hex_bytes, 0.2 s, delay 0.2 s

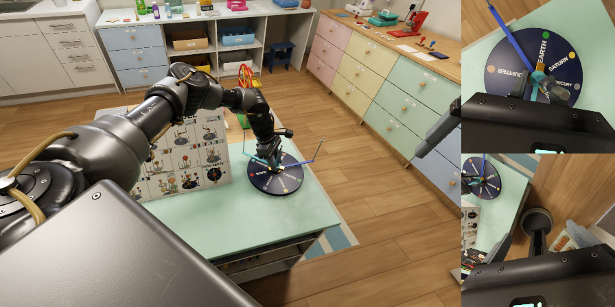R 327 214 167, 0 100 0, 81 0 -59, 110. L 181 633 511, 39 89 -23, -51 0 -86, 39. Base. Head 36 48. Camera 685, 0 74 67, 100 0 0

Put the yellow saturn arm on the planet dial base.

8008008008008008000008E9800653800800800A58800800800800800
